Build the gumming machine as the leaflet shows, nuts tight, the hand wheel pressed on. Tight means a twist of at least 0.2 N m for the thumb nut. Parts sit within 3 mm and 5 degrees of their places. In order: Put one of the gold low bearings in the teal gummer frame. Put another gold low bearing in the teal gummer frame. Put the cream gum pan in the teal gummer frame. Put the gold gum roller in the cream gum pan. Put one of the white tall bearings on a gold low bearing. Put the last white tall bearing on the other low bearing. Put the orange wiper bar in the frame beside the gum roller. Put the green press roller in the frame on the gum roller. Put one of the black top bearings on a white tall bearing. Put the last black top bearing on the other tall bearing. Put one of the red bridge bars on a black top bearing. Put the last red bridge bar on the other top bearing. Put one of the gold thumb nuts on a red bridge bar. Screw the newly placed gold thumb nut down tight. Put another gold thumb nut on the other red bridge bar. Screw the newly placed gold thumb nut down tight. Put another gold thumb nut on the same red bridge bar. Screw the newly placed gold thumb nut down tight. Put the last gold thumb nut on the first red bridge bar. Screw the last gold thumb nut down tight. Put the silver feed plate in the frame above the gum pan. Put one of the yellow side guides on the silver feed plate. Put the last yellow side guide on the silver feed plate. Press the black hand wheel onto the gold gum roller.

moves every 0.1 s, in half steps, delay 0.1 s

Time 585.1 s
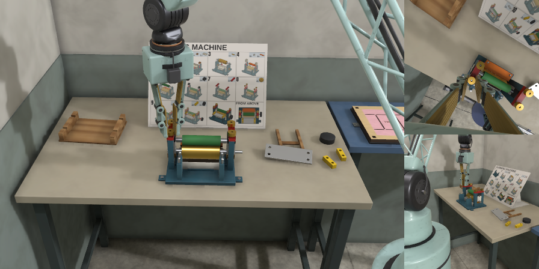C533 R479662509500600500594500533022e541498448

R500498500500522500500
R500500500500490500500
hold
hold
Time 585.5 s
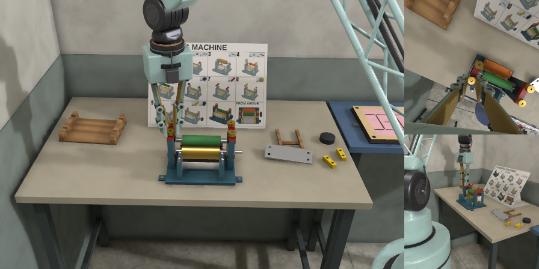C533 R479662509500600500595500530022e541498448

hold
hold
R500498500500522500500
R500498500500544500500
R500498500500552500500
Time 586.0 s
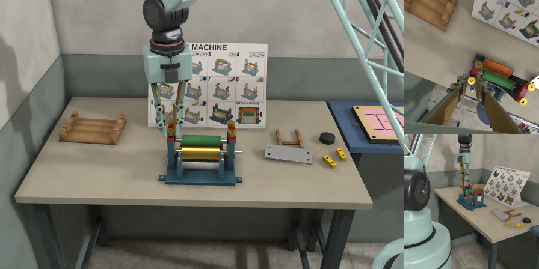C533 R479662509500600500598500520022e541498448

R500498500500552500500
R500498500500554500500
R500498500500550500500
R500498500500532500500
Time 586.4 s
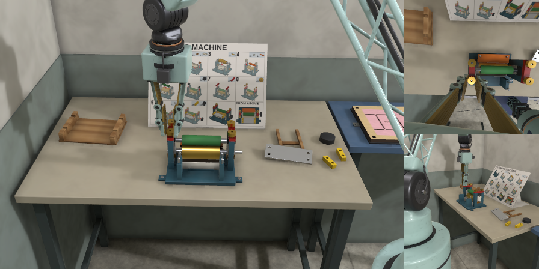C533 R479662509500600500598500482023e541498448

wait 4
R502498500
hold
hold
R502498500500502500510
R502496500500502500509
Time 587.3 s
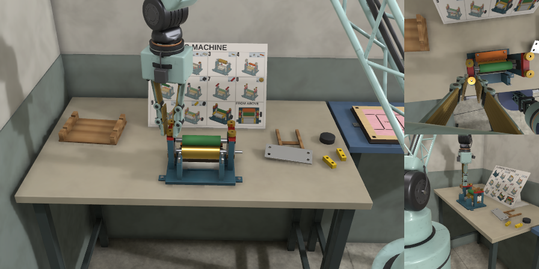C533 R479662509500600500596500473023e541498448

hold
R500498500
hold
hold
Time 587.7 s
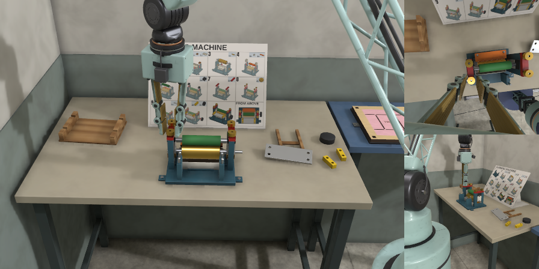C533 R479662509500600500596500472032e541497448

R500496500500496500506
R500488500500488500500
R500480502500472500500
R501476506500448500500
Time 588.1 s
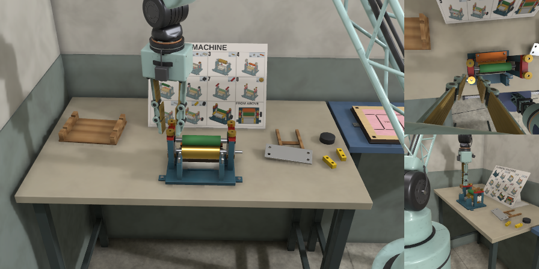C533 R479660509500600500598500479038e542497447

R501478516500432500500
R501484530500426500500
R500492542500426500500
R500500544500426500500
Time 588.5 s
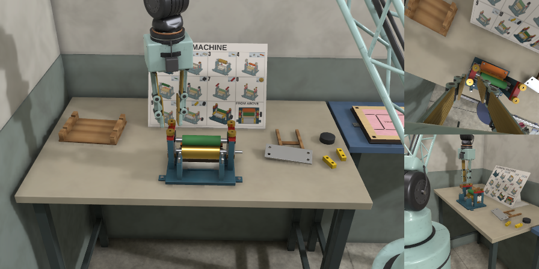C533 R479655514500600500595500531038e543496448

R500506542500424500500
R501510532500426500500
R500512520502428500500
R499514508502446500500
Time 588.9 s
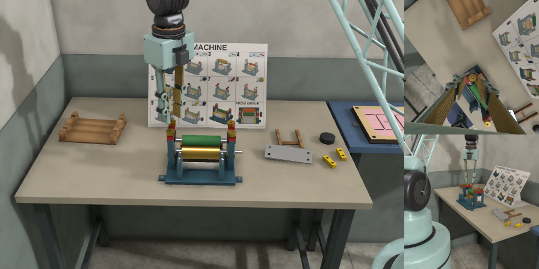C533 R479657522500600499563501578038e543500454

R500516502502468500500
R500520500502486500500
R500518498502496500475
R500512500
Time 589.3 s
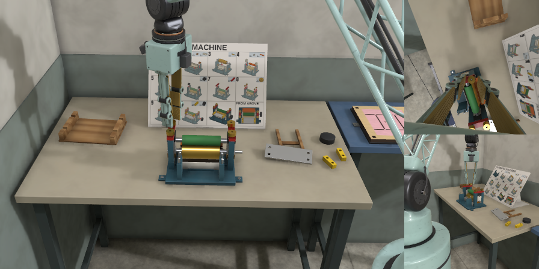C533 R479661523500600500544500590038e541502455

hold
R500500498
hold
hold
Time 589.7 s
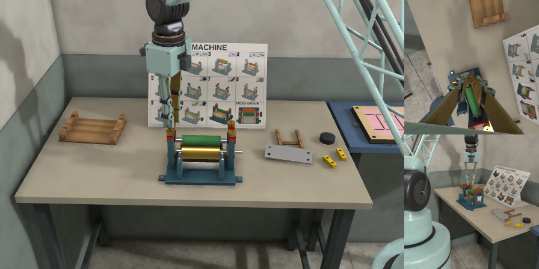C533 R479662523500600500544500590024e541502455

hold
R502500500500522500500
R502500500500552500500
R500500500500570500500
R500500500500572500500
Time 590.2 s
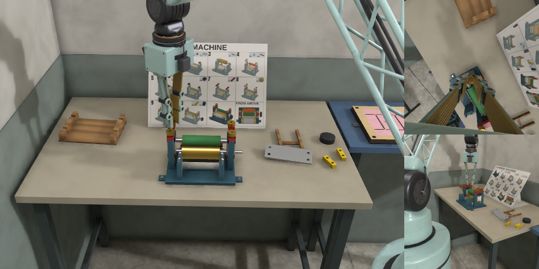C533 R479662523500600500566500576023e541502455

R500500500500572500500
R500500502500574500500
R500500502500576500500
R500500500498576500500
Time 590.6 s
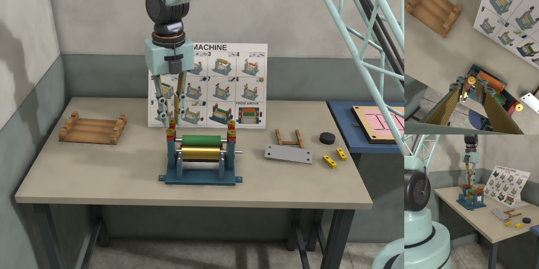C533 R479662523500600500595500530024e541502455

R502500500500574500500
R502500502500572500500
R502500500500552500500
R502500500500520500500
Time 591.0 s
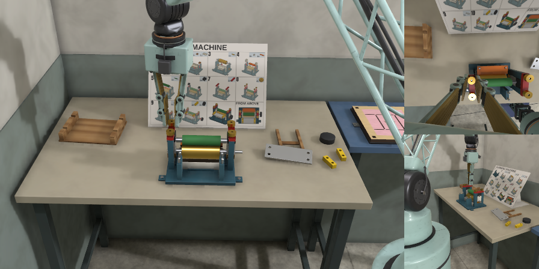C533 R479662523500600500597500477023e541502456

hold
hold
R500500498500502500510
hold
hold
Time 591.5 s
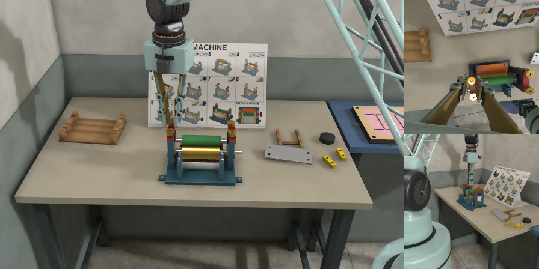C533 R479662523500600500596500473022e541502456

hold
R500498500
R500490500
R502478500
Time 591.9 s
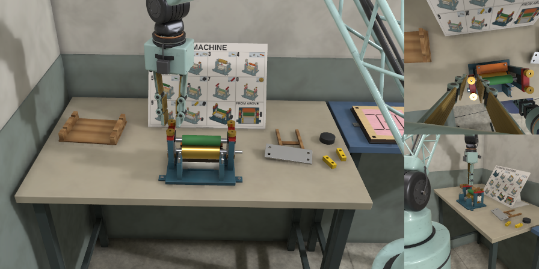C533 R479662523500600500596500473032e541502455

R508460501500496498500
R522450502500488498505
R550458500500474496500
R580476503499460494510
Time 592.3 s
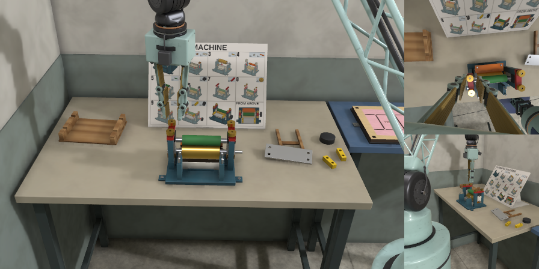C533 R482654523500600500597500477033e545498453

R606490505499448490500
R624498504501438488506
R630498503503434488500
R632500503505434488506
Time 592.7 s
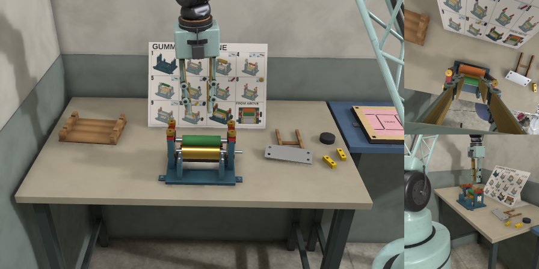C533 R504651524505600502599495515049e556491450

R632500505507434489500
R630500505507434487505
R630506505509434487500
R630520505509434489506
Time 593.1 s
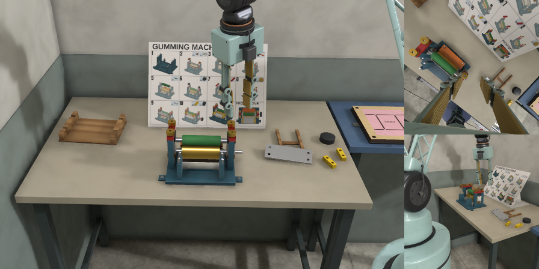C533 R532651525508599510578488561060e570483445

R630544505509434491500
R622568504511438493503
R600582502508450495500
R578584503506462495500
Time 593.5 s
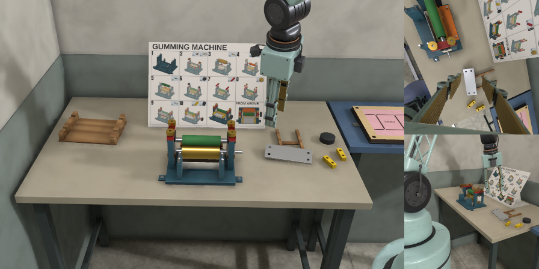C533 R560660526503598521539480590069e584481446

R548572502504478494500
R520550500502490496500
R508536501502496496500
R506532502500498498500
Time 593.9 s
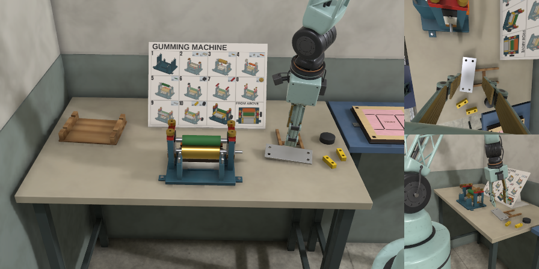C533 R572675526500597525520476595069e587486458

R502522500
R500512500
hold
hold
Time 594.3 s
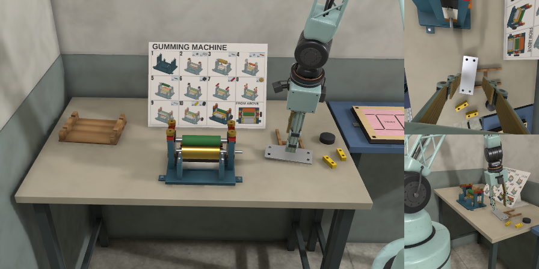C533 R573681526500597525519476595069e586489463

hold
hold
hold
hold
hold
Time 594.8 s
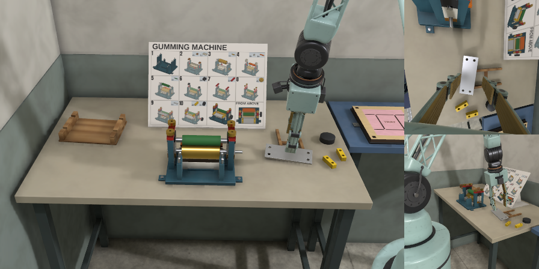C533 R573681526501597525519476595069e586490463

R500502500
hold
hold
hold
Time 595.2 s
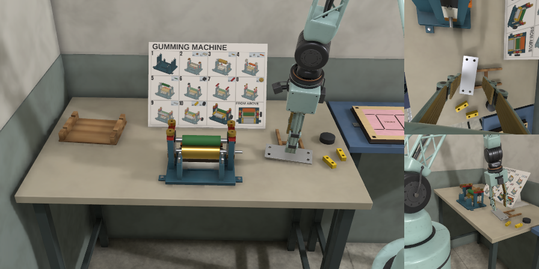C533 R573681526501597525519476595069e586490463

R500504500
R500508500
R500514500502500500500
R500516500
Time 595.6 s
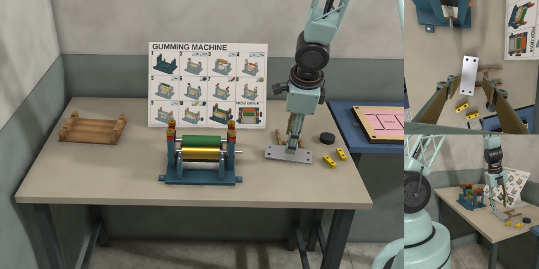C533 R573682526501597525519476595069e585490464

R500516500
R500516500502500500500
R500518500
R500520500504500500500
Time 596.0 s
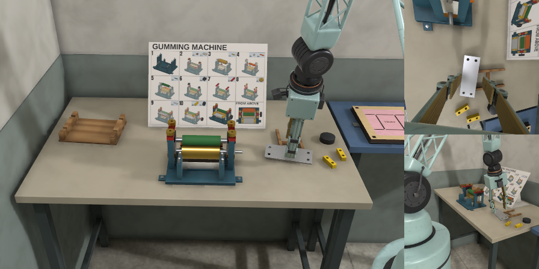C533 R573686526501597525519475595069e584493467

R498520500
R498522500
R498522502
R498516500
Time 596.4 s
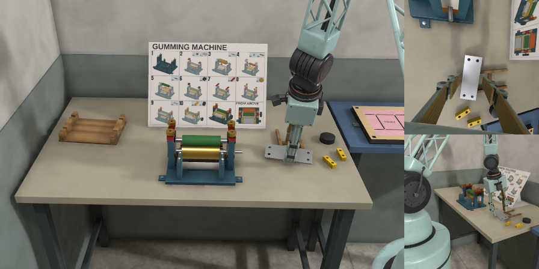C533 R573691526501596527519474595069e583496471

hold
R500500500
R500500500502500500477
hold
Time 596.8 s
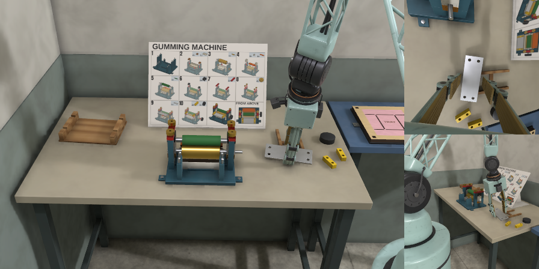C533 R572692526501596527519473595069e582497472

hold
hold
hold
hold
R500496500
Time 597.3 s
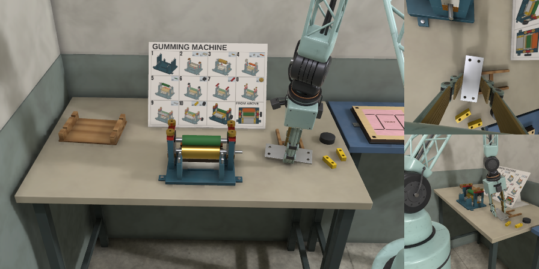C533 R572692526501596528519473594055e582497472

R500490500
R500484500
R500478500
R500474500
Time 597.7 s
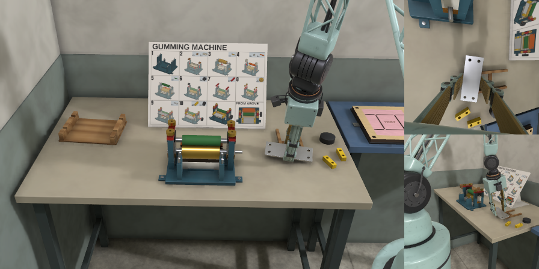C533 R572690526500596528519473594055e582496471

R500474500
R498474500
R498476498
R496478498
